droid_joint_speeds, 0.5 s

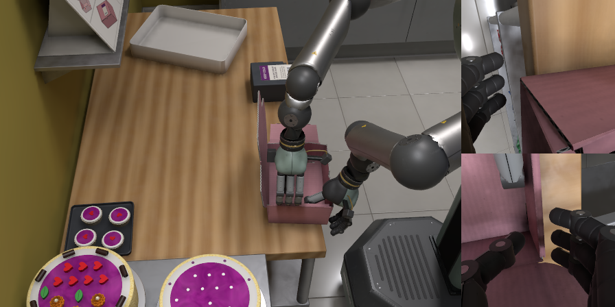R joints 87 -13 -105 52 -63 9 74, 567 177 925, 3 23 -97, 9 97 23, 25, tips 0 -22 145, 23 20 147, 0 20 146, -23 20 147. L joints 85 31 -126 113 -56 -43 -19, 475 184 821, 40 10 -91, 91 -14 38, 66, tips 0 43 145, 23 -41 147, 0 -41 147, -23 -40 146. Torso joints 801. Base. Camera 736 1036 1992, -2 -69 -73, -100 5 -2

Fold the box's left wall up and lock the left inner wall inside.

[0.00, 0.04, 0.00, 0.08, -0.04, -0.04, 0.03, 0.88, 0.000, 0.009, -0.002, 0.000, -0.004, 0.000, 0.000, -0.004, 0.000, 0.000, -0.004, 0.000, 0.00, 0.00, 0.00, 0.00, 0.00, 0.00, 0.00, 0.49, 0.000, 0.000, 0.000, 0.000, 0.000, 0.000, 0.000, 0.000, 0.000, 0.000, 0.000, 0.000, 0.000, 0.000, 0.000, 0.000]
